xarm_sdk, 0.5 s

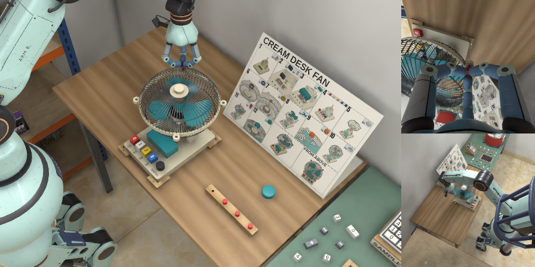R 523 -59 194, -13 -13 -98, 96 -27 -9, 8, tips 0 -13 133, 10 5 132, -10 5 132. Base. Camera -75 -794 1168, 39 43 -81, 74 -67 0
arm.set_servo_cartesian([523.1, -59.5, 193.7, -175.0, 9.4, 74.8])
arm.set_gripper_position(46)
arm.move_thumb(0.0, -12.8, 132.5)
arm.move_index(9.9, 5.1, 132.1)
arm.move_middle(-10.4, 5.3, 132.4)
base.move(0.0, 0.0, 0.0)

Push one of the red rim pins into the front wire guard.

arm.set_servo_cartesian([523.0, -59.7, 182.1, -174.9, 9.4, 74.8])
arm.set_gripper_position(0)
arm.move_thumb(0.0, -7.3, 129.0)
arm.move_index(3.8, 1.1, 128.0)
arm.move_middle(-3.9, 0.8, 127.8)
base.move(0.0, -0.1, 0.0)
